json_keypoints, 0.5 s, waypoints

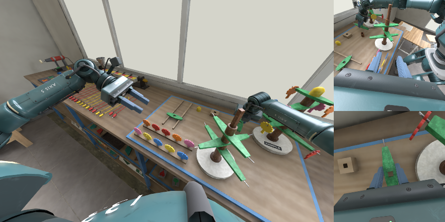R 662 -308 67, 39 -12 -91, -30 -96 0, 33. L 403 168 291, -7 -87 -48, -100 9 -1, 42. Base. Camera 113 18 527, 75 16 -64, 21 -98 0
{"right": {"points": [614.4, -294.3, 176.6, 669.5, -283.0, 67.3, 653.8, -333.7, 67.1]}, "left": {"points": [411.6, 272.5, 349.0, 371.9, 170.5, 291.0, 433.8, 165.1, 291.4]}, "base": [0.0, 0.0, 0.000]}

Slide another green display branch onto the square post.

{"right": {"points": [568.5, -262.7, 280.4, 617.1, -238.1, 172.9, 622.9, -258.4, 173.0]}, "left": {"points": [411.6, 272.3, 349.3, 371.8, 170.2, 291.3, 433.7, 164.8, 291.6]}, "base": [0.0, -0.1, 0.000]}
